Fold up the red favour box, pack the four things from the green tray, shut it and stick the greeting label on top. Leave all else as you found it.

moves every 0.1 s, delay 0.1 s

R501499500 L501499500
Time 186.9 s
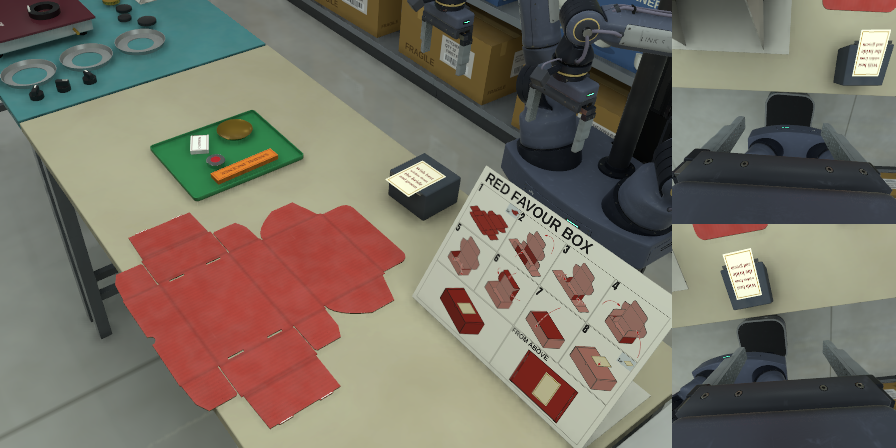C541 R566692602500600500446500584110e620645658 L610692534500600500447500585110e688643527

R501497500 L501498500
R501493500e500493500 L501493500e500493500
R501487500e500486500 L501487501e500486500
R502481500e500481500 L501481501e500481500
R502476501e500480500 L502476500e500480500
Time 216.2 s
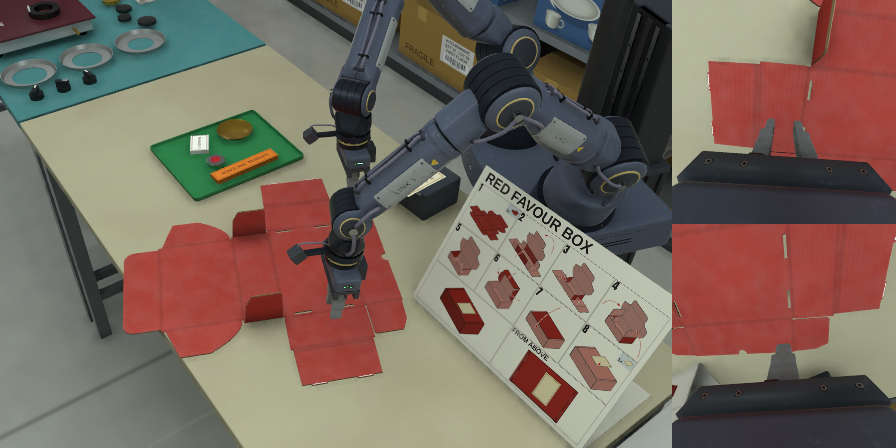C541 R517740541501600492481509598000e539631598 L511750472491600498481500598026e571634478

R503536486 L548512481501500494500
R501538496499500500500 L537523486501500495500
R500531501 L523524492
R500519501 L508517497
R501508501 L502508500
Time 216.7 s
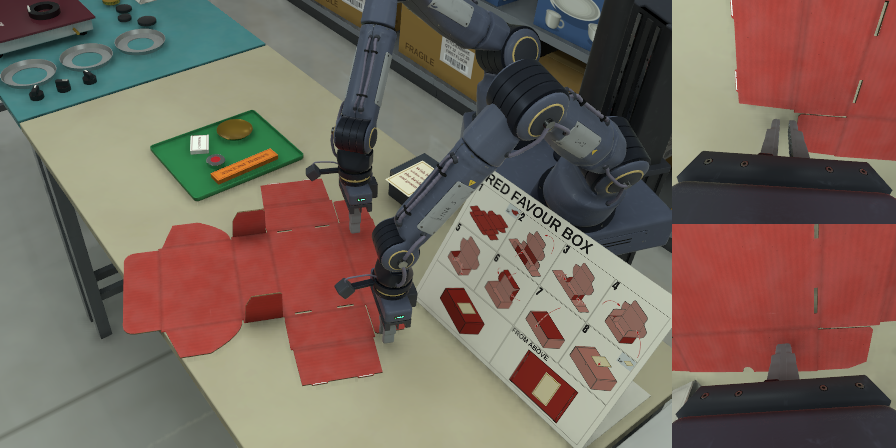C541 R517758535502599490481510598000e533641590 L530759464500600500481500598000e573635471

hold
hold
hold
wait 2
R500499501 L500499502
R500499502
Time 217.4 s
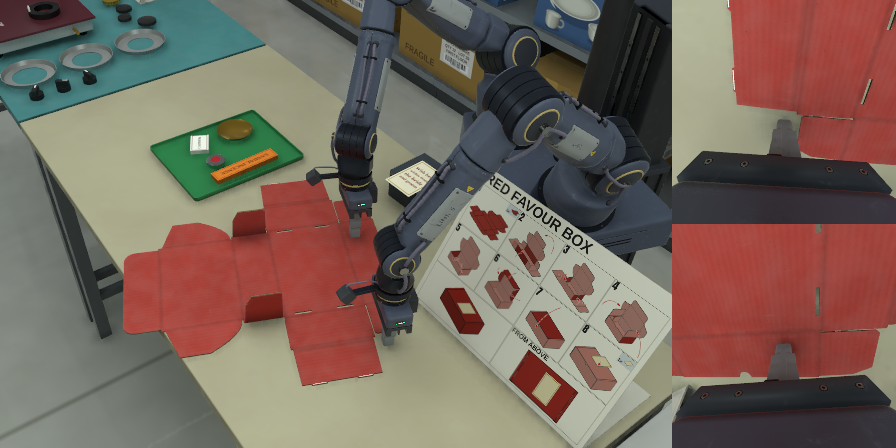C541 R518759535502599490481511598000e533641589 L530760464499600500481500598000e573636471

L500499502
hold
hold
hold
R501503501 L500500504
R501507501 L500500507
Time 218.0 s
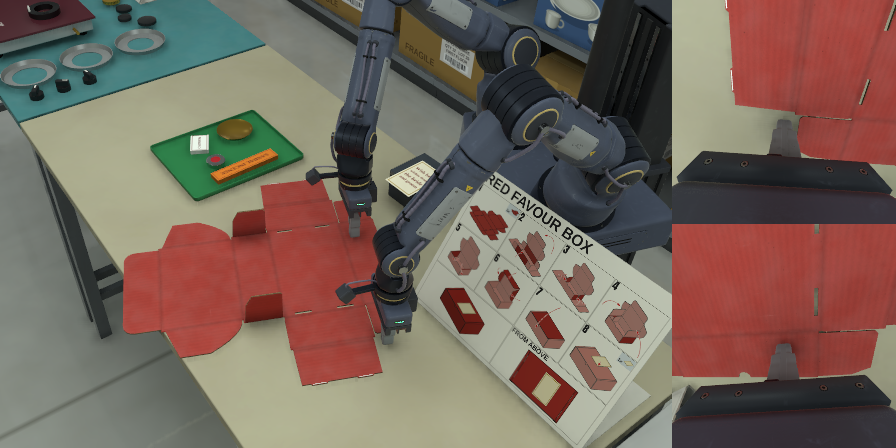C541 R517759536502599490481511598000e533641590 L530760464499600500481500598000e573636472

R501505501 L500500509
L499499508
L499498504
L500495502
L500486504502500500500
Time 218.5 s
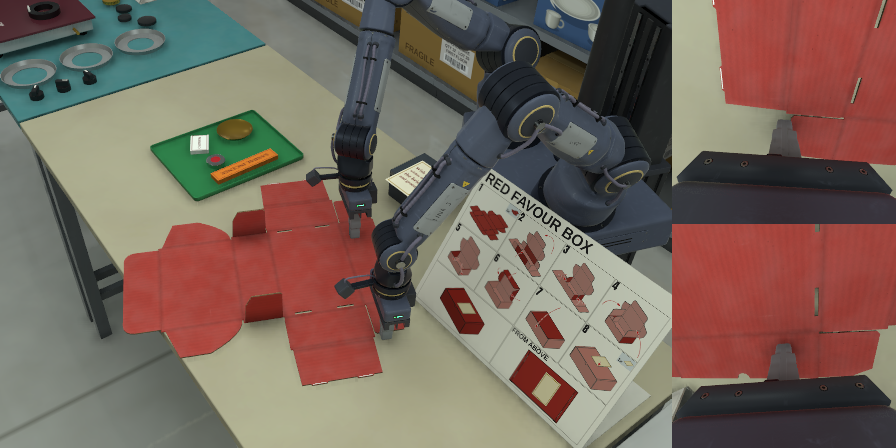C541 R517760536502599490481510598000e533641589 L529760467500600500481500598000e572635474

L499478506505500501500
L498473513510500502500
L496472521515500503500
L496477529516500503500
L497484535513500503500
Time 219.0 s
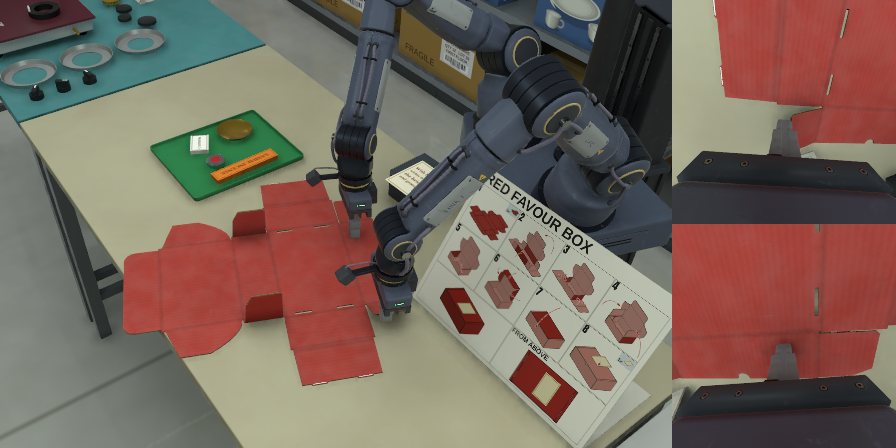C541 R517760536502599490481510598000e533641589 L528748472497599516481484597000e582630467

L496496541507500502500
L495508545
L493516540
L494518532501500500500
R501499501 L496521523
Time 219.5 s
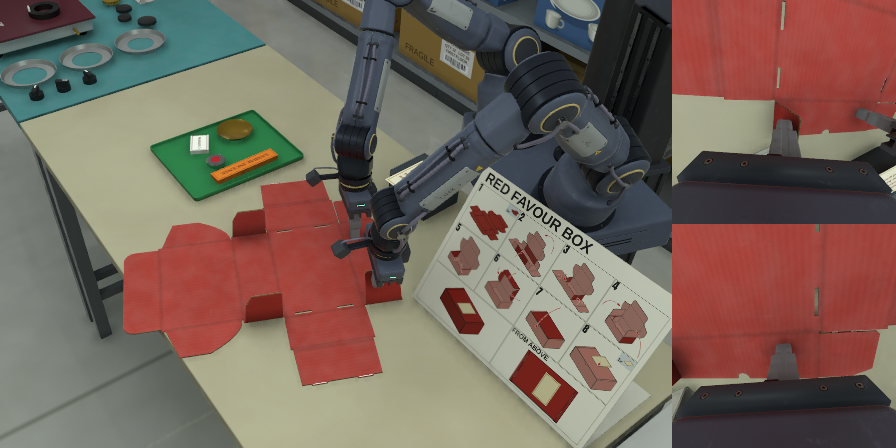C541 R517760536502599490481511598000e533641589 L525749493495597525481475595000e576632472

R500493505501500500500 L497521515
R493485523505500501500e504489514 L499516509
R487479544509500502500e506484522 L501511505
R486485555508500502500e505485530 L501508503
R488496556e502492533 L501507501
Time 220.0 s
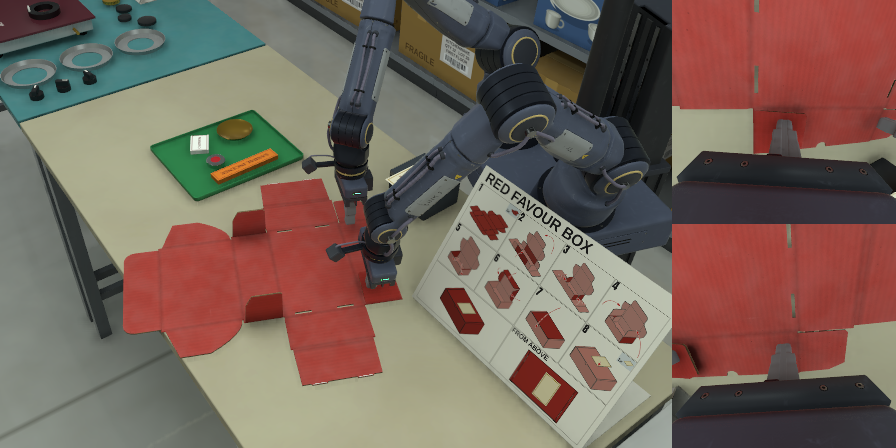C541 R514754548500600498481502598000e536635598 L524758498495597525481474595000e570637473

R490508553 L501506501
R491515545
R495516526 L501506501
R499513508
R502507495
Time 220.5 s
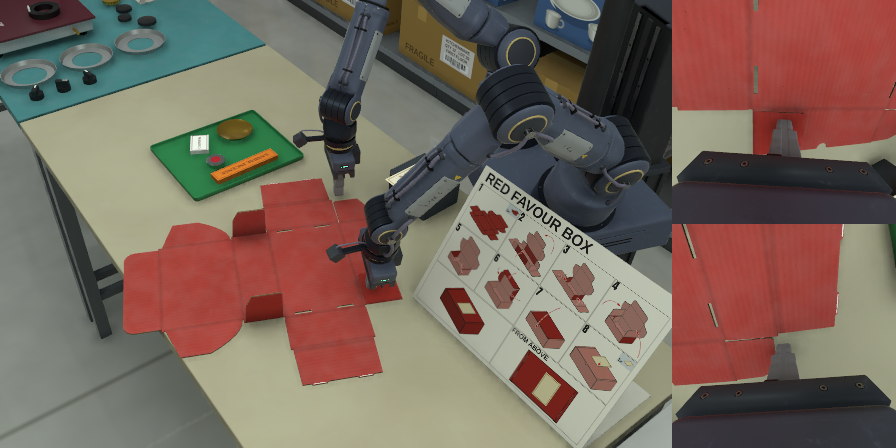C541 R509759570500600500481500598000e534637608 L524758498495597525481474595000e570637473

R502502491
R502498494
R501494497
R501486496498500500500
R502478494495500499500
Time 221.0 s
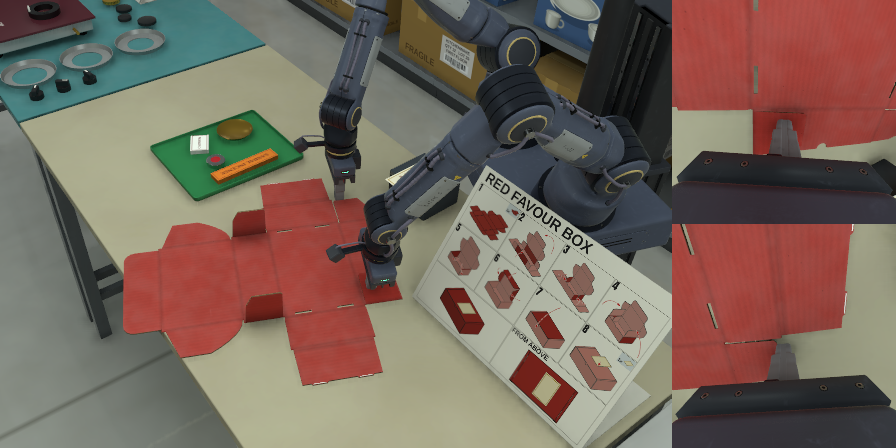C541 R510759568500600500481500598000e535636607 L524758498495597525481474595000e570637473

R503472487489500498500
R505471480484500497500
R508477473484500497500
R511484467487500497500
R513496460492500498500
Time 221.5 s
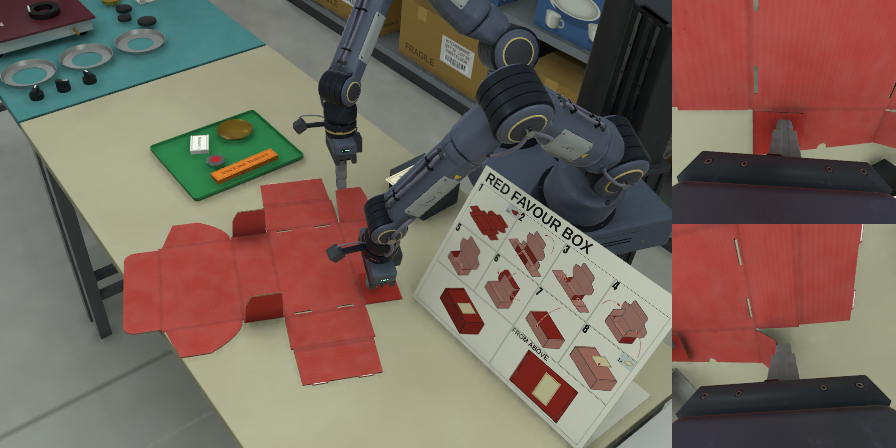C541 R511746560504598479482521596000e538632619 L524758498495597525481475595000e570637473

R513508458
R510516461e487514470
R507518469
R506521478 L501503501
R504520485 L501500501
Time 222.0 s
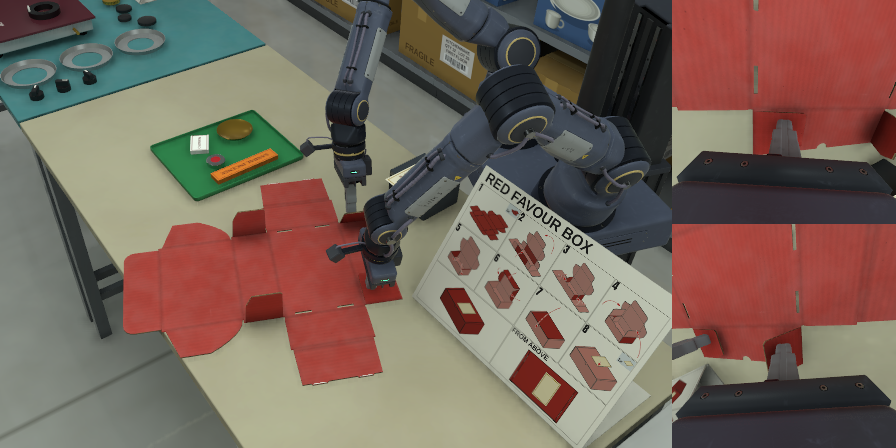C541 R516752540505597475482526595000e533639604 L524758498495597525481474595000e570637473

R503516491 L501499501
R502510496
R501505499 L501500501
hold
hold
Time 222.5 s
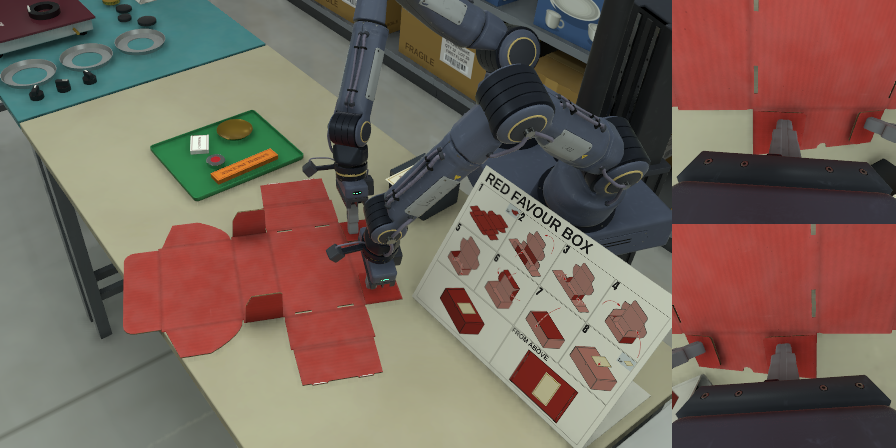C541 R517758537505597475482526595000e531642600 L524758498495597525481474595000e570637474

R500483507504500501500 L503478492495500499500
R498467513507500502500 L505457482490500498500
R498461517508499502500 L505450474488500498500
R496463518509499501500 L503456466489500498500
R488467512509500501500 L497471455492500498500
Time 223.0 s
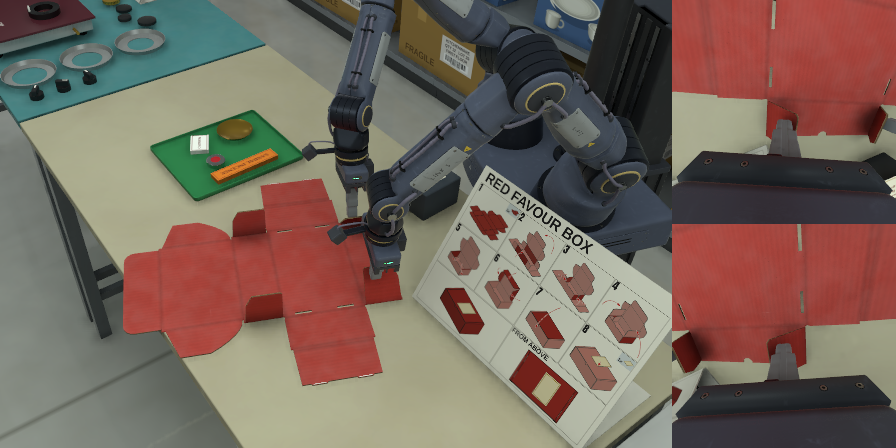C541 R516745543503599485481516597000e539631603 L526742490497599512481488597000e580624480

R479474503508500502500 L492487448494500498500
R472484492507500502500 L489497443496500499500
R469493482505500501500 L488501446497500500500
R468501478504500501500 L488503445
R470507478503500501500e484527476 L487503446498500499500
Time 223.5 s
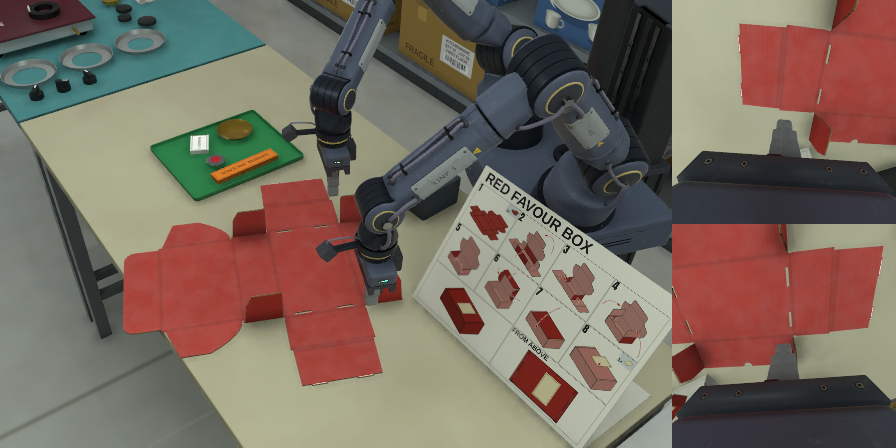C541 R502735539501600497481503598000e537634595 L520737461499600503481497598000e579629472

R476518482 L487509448497500499500
R483528488501500501500 L486517455
R491536495 L486532470
R498536499 L487541487
R501523501 L492528497
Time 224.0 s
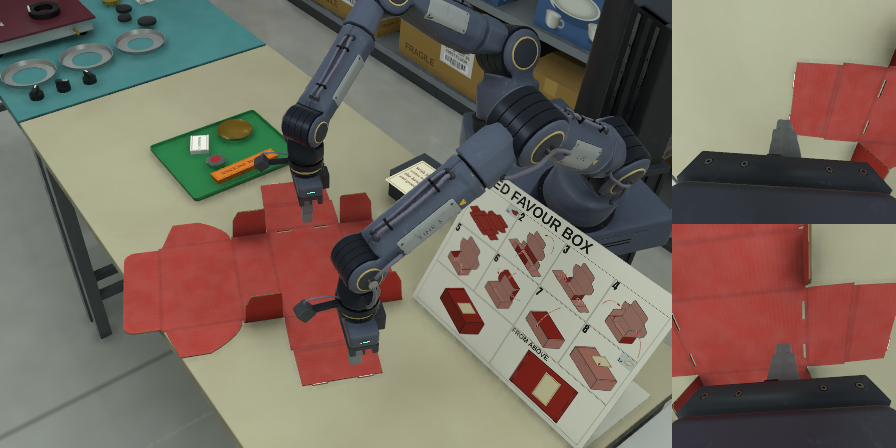C541 R492750532500600500481500598000e530649586 L512748438500600501481499598000e570647463

L498509500
L501499501498500501500
hold
L500499502500500500500
hold
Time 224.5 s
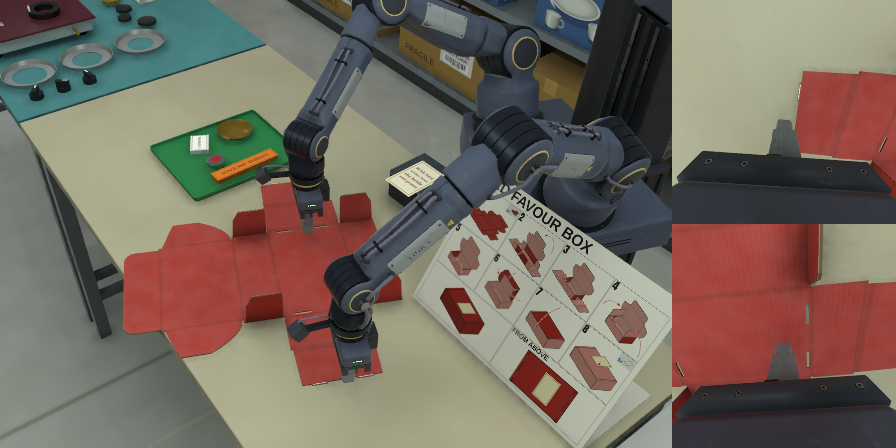C541 R492753532500600500481500598000e530649585 L510753438500600500481500598000e569648463

hold
R501509501 L501511502
R501518501 L501522503
R501518501 L500520504
R501512501 L500509505
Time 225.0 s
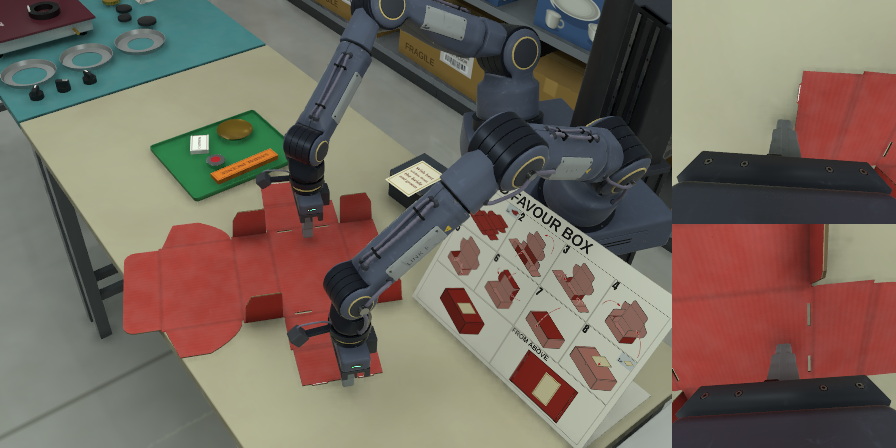C541 R492758532500600500480500598000e528653584 L510759438500600500481500598000e567652463

R501509501 L500502507
R501508501 L500499507
R501509501 L499493505
L499486503
L498479506
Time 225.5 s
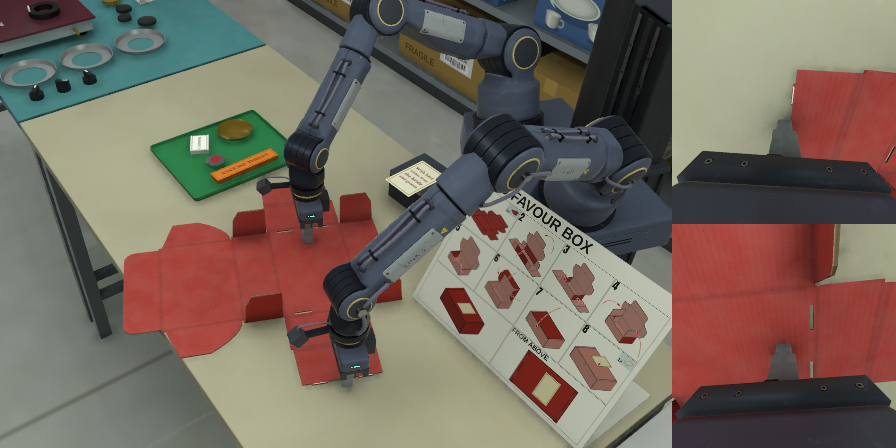C541 R492760532499600500481500598000e528654583 L510759441500600500481500598000e567650464

L498474511
L496472518
L495473526
L493478533
L492484538
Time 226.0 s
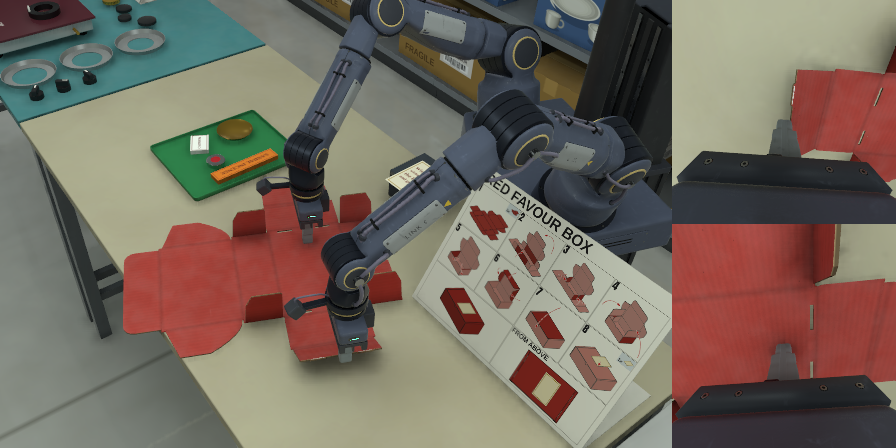C541 R492760532500600500481500598000e528654583 L509745447500600499480501598000e569641470

L491494542
L492502538
L497503510
R501505501 L503500482
R501485501 L504491479
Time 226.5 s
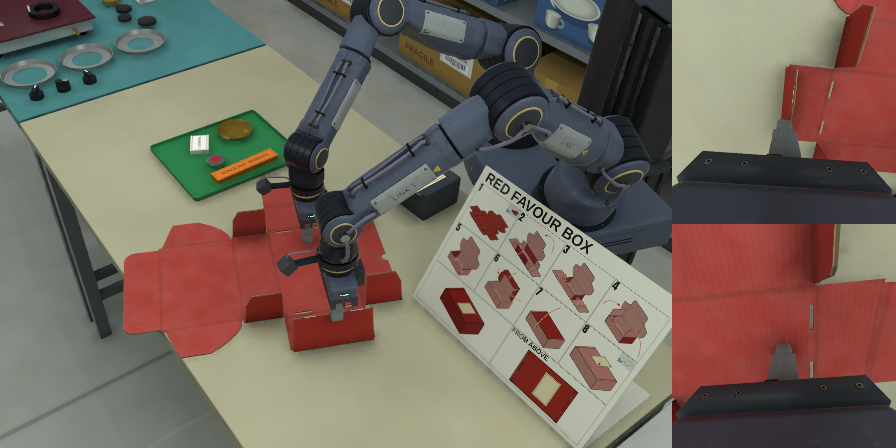C541 R492760532500600500481500598000e528654583 L506741460500600500481500598000e569638474

R502461502500499500540 L502484492500500501540
R505443504500494500540e510470516 L500481506499500501540
R510445507500487500540 L498486516499500501540
R514463511500476500540 L495493520500500502540
R518481513500466500540 L494498521500500502540
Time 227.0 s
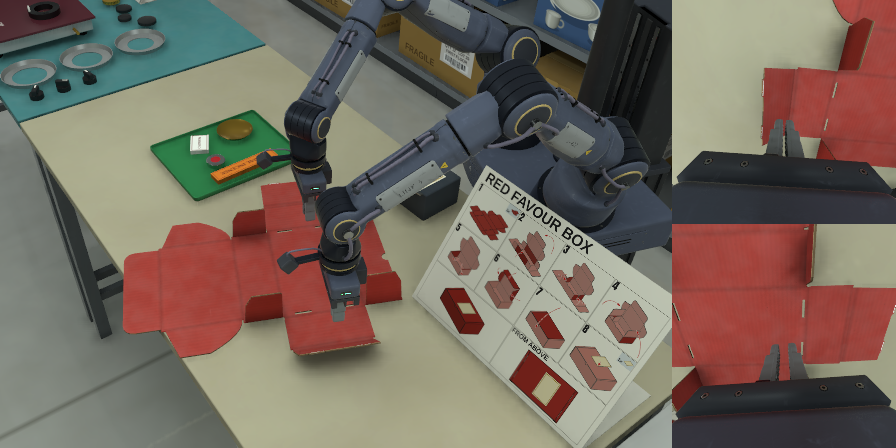C541 R494739534500600500466500594026e534640592 L506735460499600499481500598018e571634476

R520492514500463500540 L493501522500500501540
R521497515500462500540 L494502522499500501540
R521499516500462499540 L495501521499500502540
R521499516500462499533 L495501521500500502540
R521500515500461500500e500499520 L494501522500500502527
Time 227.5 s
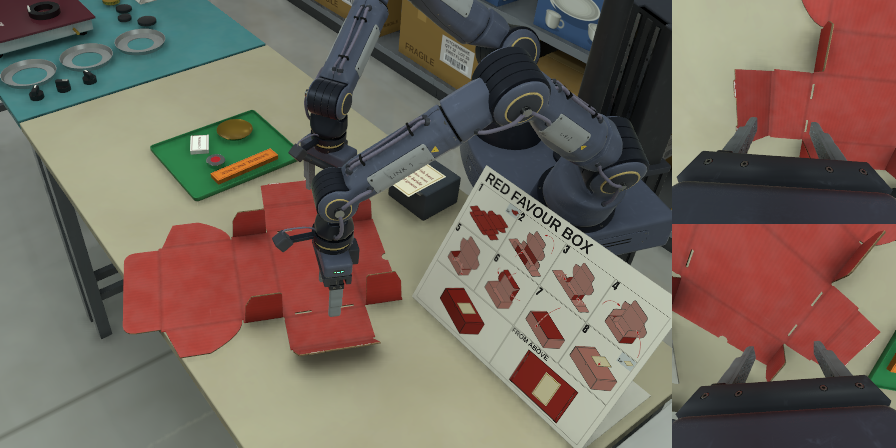C541 R505735542500600499413500550098e536635603 L502735471496600499481500598090e569633481

R521500515500461500500e500499519 L494501522
R521499515501462500500e501498518 L494501521500500502500
R520499514500464500500 L494501520
R512500509500478500500 L497501513
R505500503
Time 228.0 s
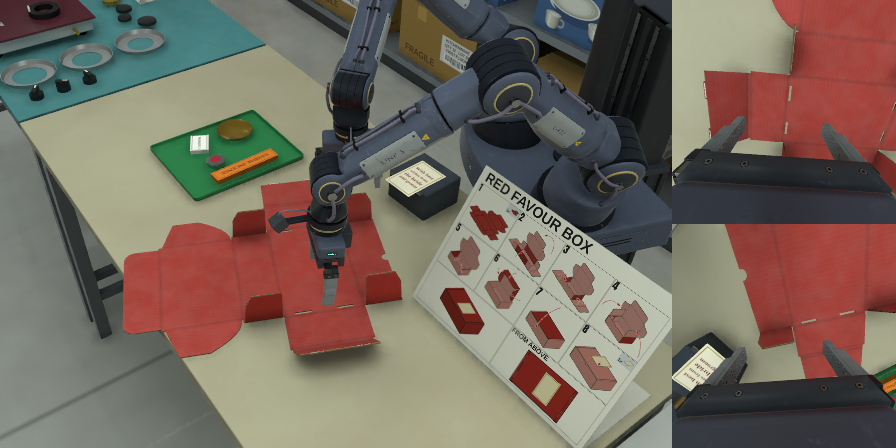C541 R516735549500600500401500483110e537634612 L499736482493600499481500598110e567633487

hold
R501500500500500500500
hold
hold
hold
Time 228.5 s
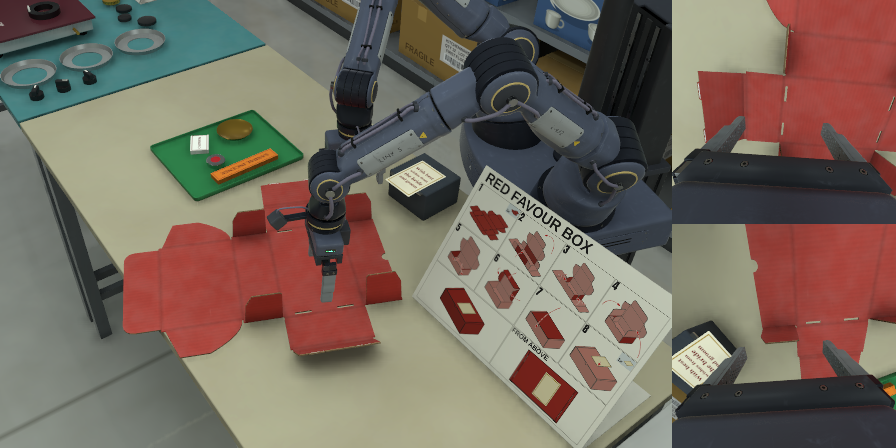C541 R516735549500600500402500481110e537634612 L499737483493600499481500598110e567633487

hold
L502499500
R502500500
hold
L501500500
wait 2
R501508500 L501519500500500498500
R501516500 L501540500500500497500
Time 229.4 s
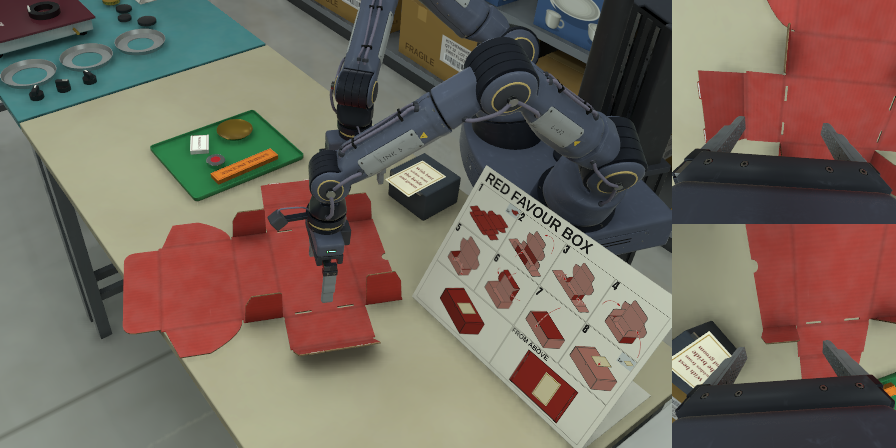C541 R516736549500600500402500481110e536634611 L499737483493600499481500598110e566635486

R500519500 L500549500501500496500
R500519501 L501545500501500496500
R501519501 L501531501
R502518500 L501519501
R501518501 L501515500500500500500
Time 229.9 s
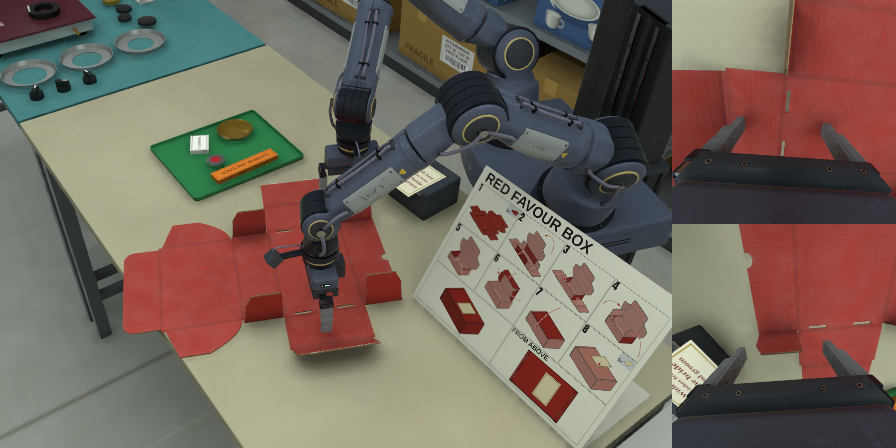C541 R516747549500600500402500481110e532639608 L498759483500600500481500598110e557648486

R499518500 L501516500
R491510498 L502517500
R484499496
R482488496 L502517500
R482480496
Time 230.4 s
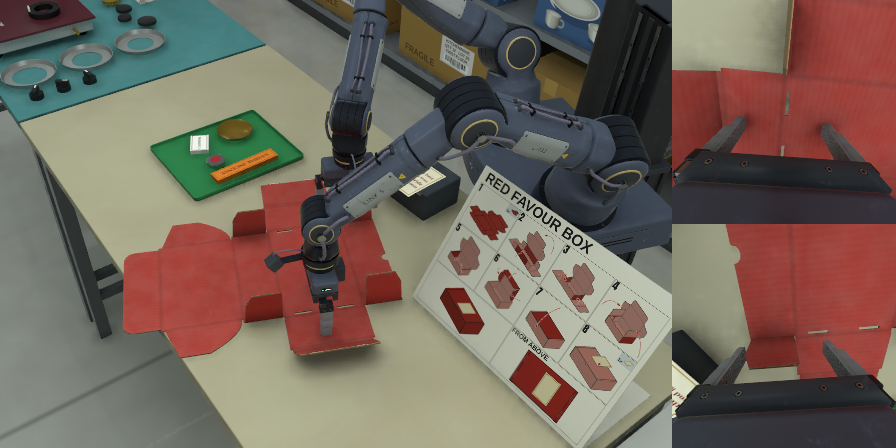C541 R512751549500600500402500481110e530643607 L498760483499600500481500598109e557650486

R476477495
R472479494
R468483494e497506500
R466486493
R465493493
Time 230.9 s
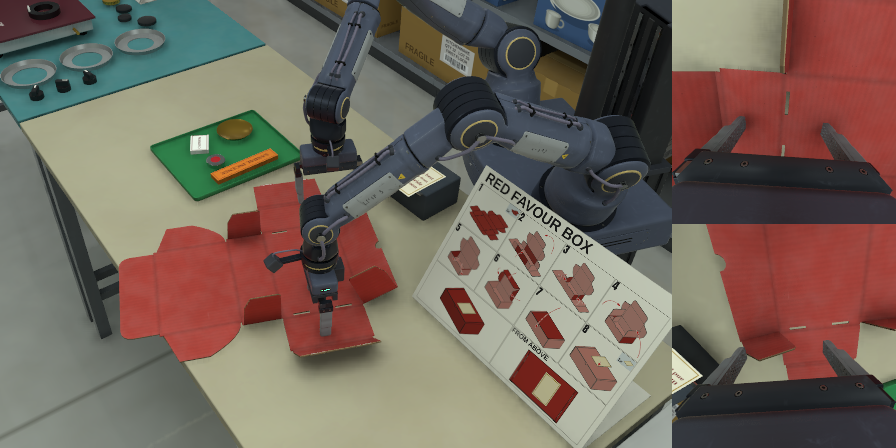C541 R500741547502600500402501481110e529645607 L498760483499600500479500598109e557650486

R466498492
R469504493
R474507494 L504517500500502500500
R485506497 L503517500498502505500
R494504499 L503516500497502510500
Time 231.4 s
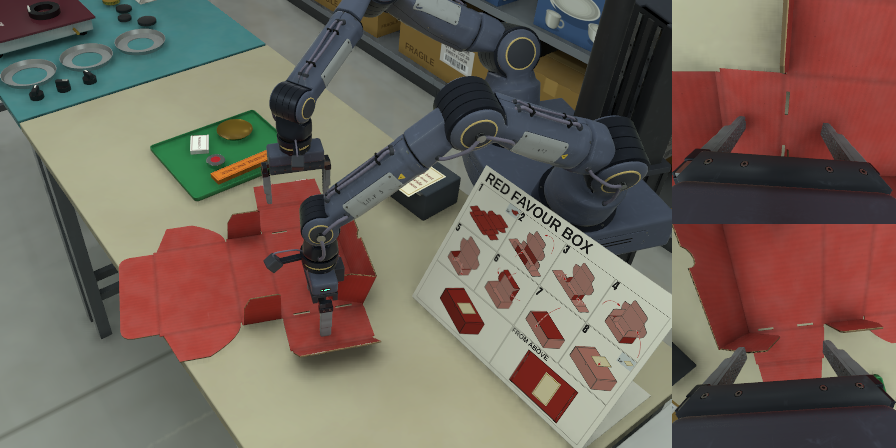C541 R485740544502600500402502481110e526652602 L498760483498600500479500598109e557648486

L503516500497502513500
L503516500496502515500
L503515500497502513500
L503516500498502510500
L503516500498502505500
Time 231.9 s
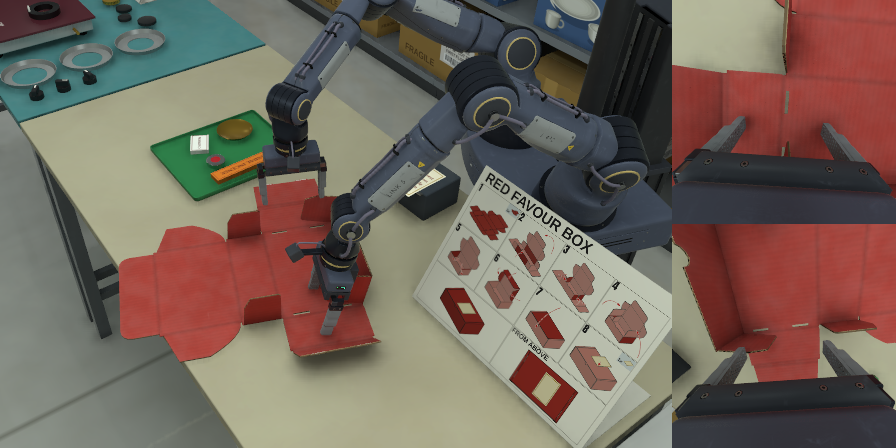C541 R485740544501600500402501481110e526652602 L498759483473596495480500598109e561641489

hold
L504516500500501501500
hold
L504516500
R496500499
R486489495500499504500
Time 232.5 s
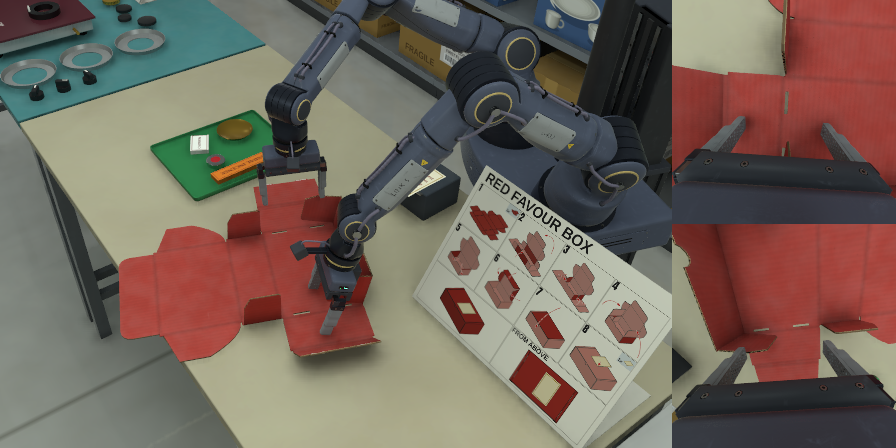C541 R485741544502600500402502481110e526652602 L498759483471596494480500598109e561641489

R474480490499499506500
R463483485498498507500
R457497484498498507500
R460516486499499506500
R469532490
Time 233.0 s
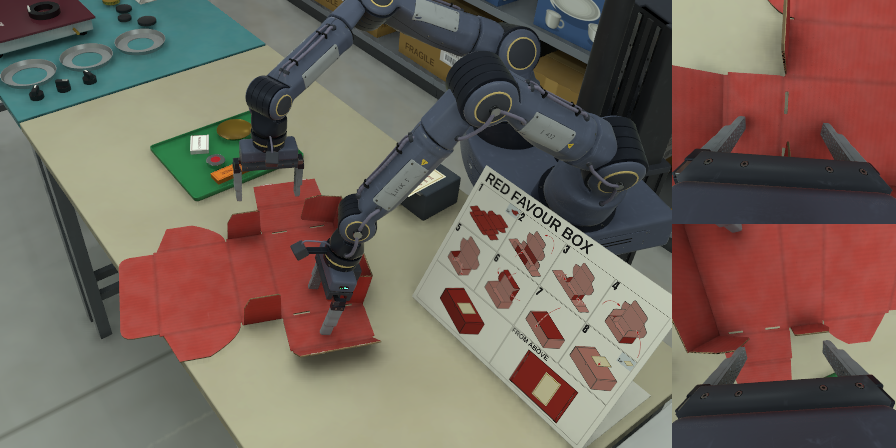C541 R467736538492600497403491478110e524660592 L498759483471595494480500598109e561640489

R483542495
R495544498
R507526502e496510506
R515505504500499499500
R517487504501500496500
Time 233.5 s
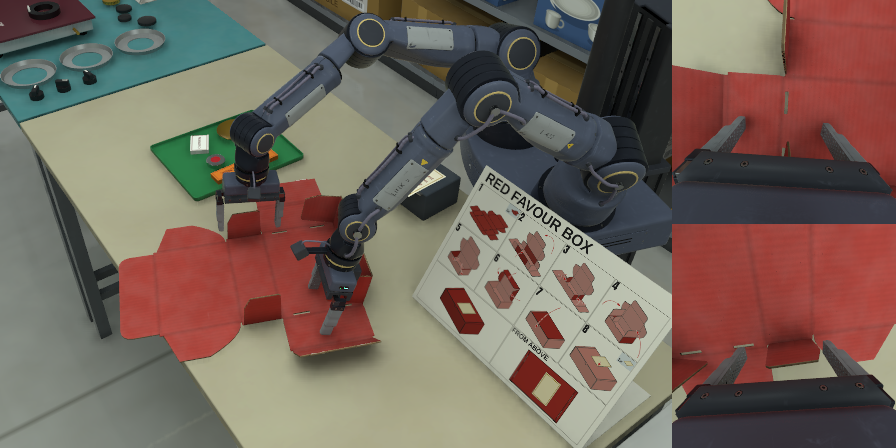C541 R463754536490600498403490478110e521669590 L498759483471595494480500598109e561640489

R518480503502500493500
R522477503502500491500
R525478504502500491500
R528481505502500492500
R530484506
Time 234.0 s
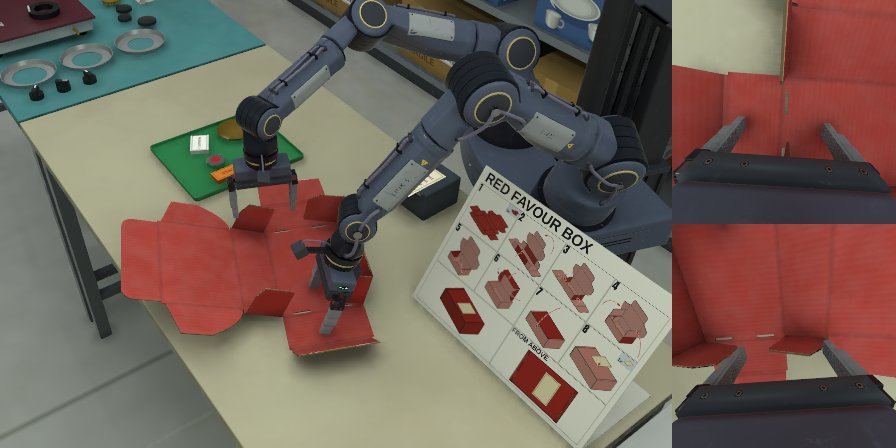C541 R472743539501600500402501478110e523661594 L498759483471595495482500598109e561640488

R531489506501499497500
R531495506
R529499506
R525503505
R522505504e502495510
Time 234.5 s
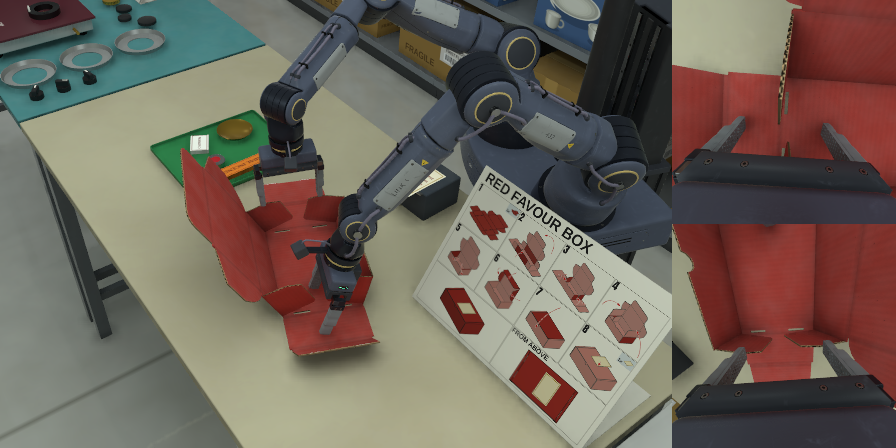C541 R486739542504600501403504478110e526651602 L498759483471595495482500598109e561640488

R518506503
R511504502
hold
hold
hold
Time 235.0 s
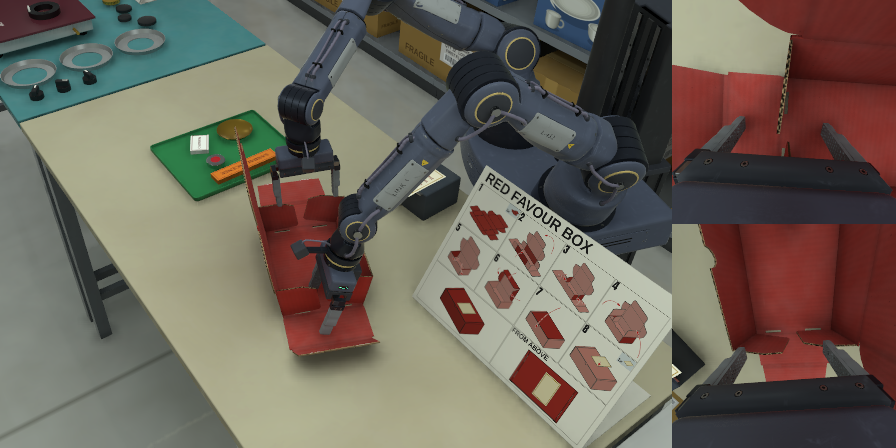C541 R492740543504600501403504477110e527650604 L498759483471595495482500598109e561640488

R504502501501501498470
R506503503501502498500
R501504502500500500500
R494506500499497502500
R490508498499495503500
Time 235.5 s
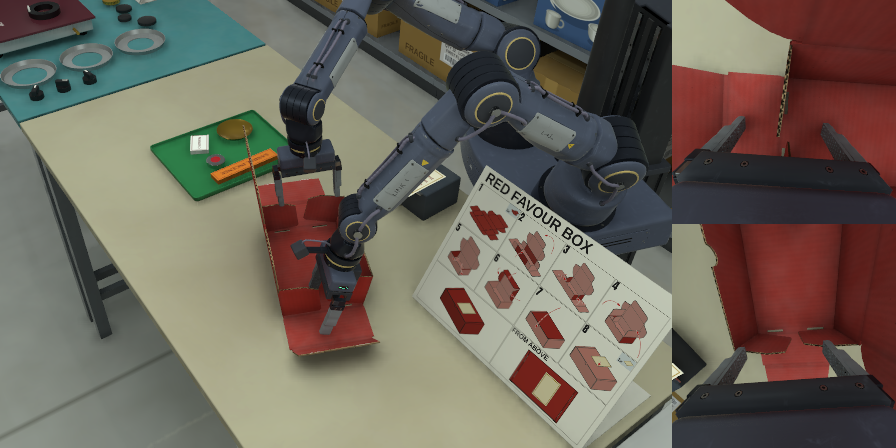C541 R492741544503600500403503477095e527649604 L498759483471595495482500598109e561640488

R491508498500495503500 L504512499
R492509499 L504493499
R496511500 L504469499499499501460
R499511501500499499500 L501448497500500501460
L505446493503500499460
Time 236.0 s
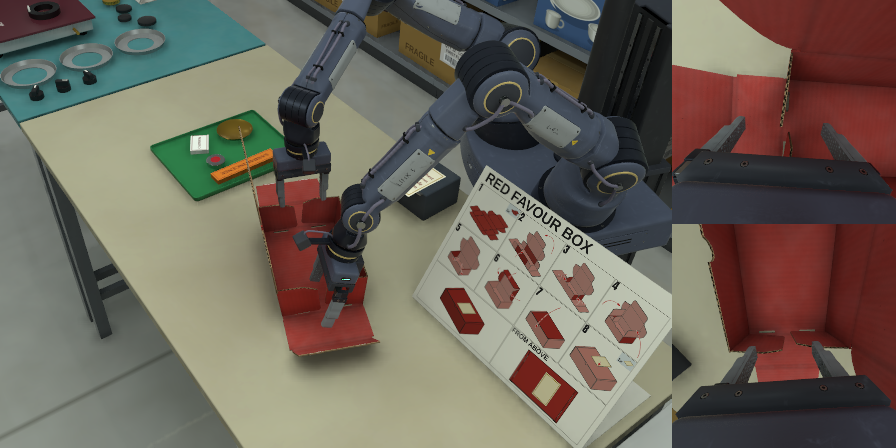C541 R489741543499600499404499472079e527650604 L499747482470595494481500598110e568632488

L511458479508500497500
L518472466513500495460
L521486457516501494460
L521495453518501494460
L519505452519501497460
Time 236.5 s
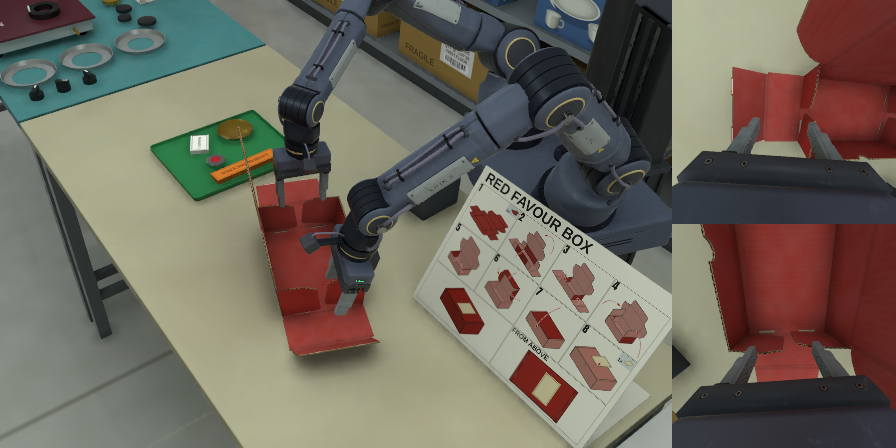C541 R489741543499600499404499472079e527650604 L508734464479596517481479596054e582631465

L516514454519501500460
L512520456518500502461
L510521459517500504500
L506513476510500503500
L503505492
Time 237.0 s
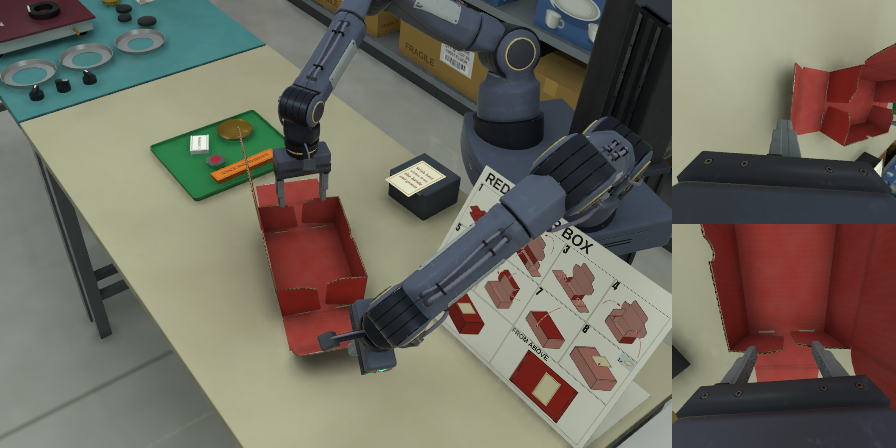C541 R489741542499600499404499472079e527650604 L514743441476586546483450585000e587651445

hold
hold
hold
hold
L499500502
L498500502
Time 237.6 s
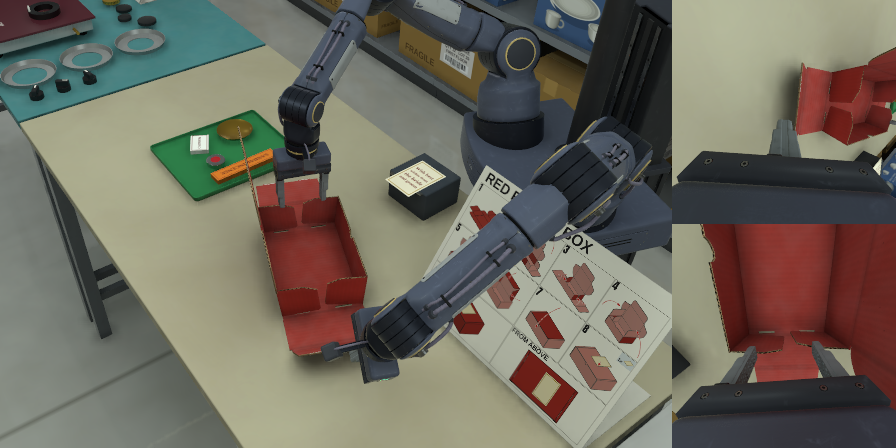C541 R489741542499600499404499472079e527650604 L514743442476586545483450585000e587651445

hold
hold
hold
L498521508
L496541516500499500500
L494538529
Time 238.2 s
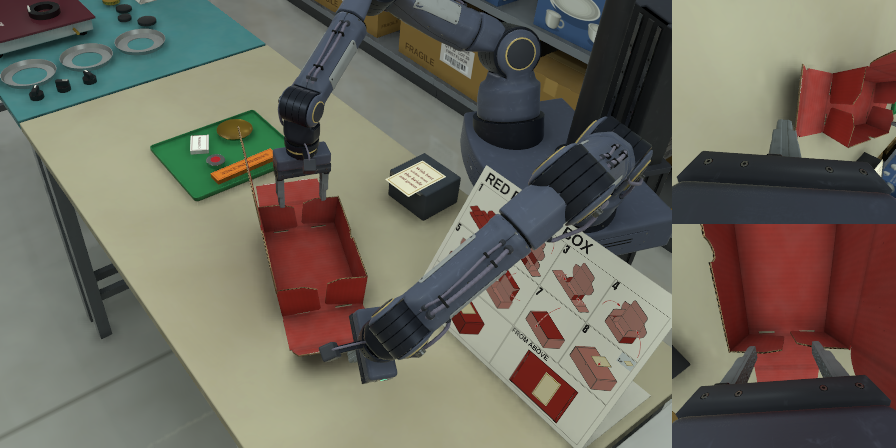C541 R489741542499600499404499472079e527650604 L513749444476586545482450585000e584656445

L492524538
L492510534
L495502525
L497491515
L498482509
